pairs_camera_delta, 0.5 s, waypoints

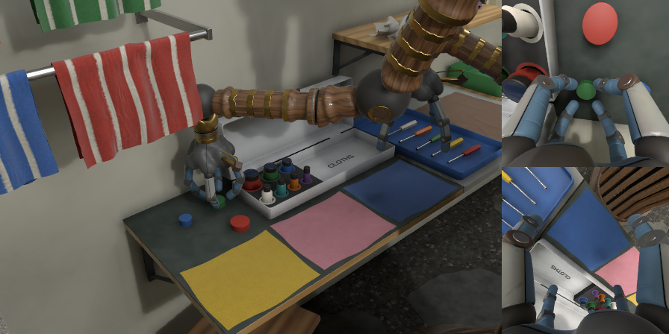R 417 -95 1262, 5 86 52, -80 34 -50, 195, tips 0 -110 179, 109 0 179, 0 109 179, -109 0 179. L -92 73 1291, 9 80 59, -5 59 -80, 48, tips 0 34 179, 34 0 179, 0 -34 179, -34 0 179. Base. Camera 1541, -5 -85 -52

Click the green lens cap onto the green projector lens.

R: position x=+0 y=+0 z=+0 rotation rx=+0.0 ry=+0.0 rz=+0.0 | L: position x=+1 y=+13 z=+8 rotation rx=+0.1 ry=+0.0 rz=+0.1 grip=+1 thumb thumb_x=+0 thumb_y=+0 thumb_z=+0 index index_x=+0 index_y=+0 index_z=+0 middle middle_x=+0 middle_y=+0 middle_z=+0 ring ring_x=+0 ring_y=+0 ring_z=+0 | base forward=+0 left=+0 turn_left=+0.0
